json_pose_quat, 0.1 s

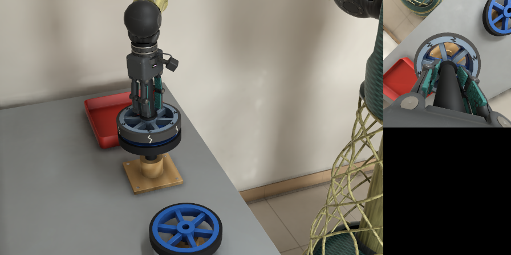R 619 -477 232, 0 0 -100, 98 19 0, 40. Camera 1294 385 868, -58 -60 -55, -72 70 0
{"arm": {"position": [0.619, -0.477, 0.232], "rotation": [0.001, 0.635, 0.773, 0.001], "gripper": 0.040}}

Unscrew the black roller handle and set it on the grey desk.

{"arm": {"position": [0.620, -0.476, 0.232], "rotation": [0.001, 0.793, 0.610, 0.000], "gripper": 0.041}}
